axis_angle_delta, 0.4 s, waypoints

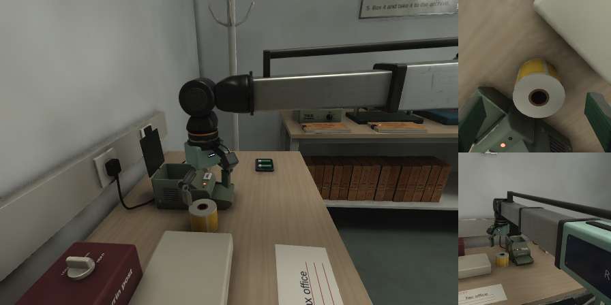R 924 7 105, 0 0 -100, 71 70 0, 96. Base. Camera 817 456 401, 11 -92 -38, -99 -10 -4

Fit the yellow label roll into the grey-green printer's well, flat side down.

position: 1.9 -1.4 -4.7; rotation: -0.14 0.13 0.98 0.1
base: 0.0 0.0 0.0
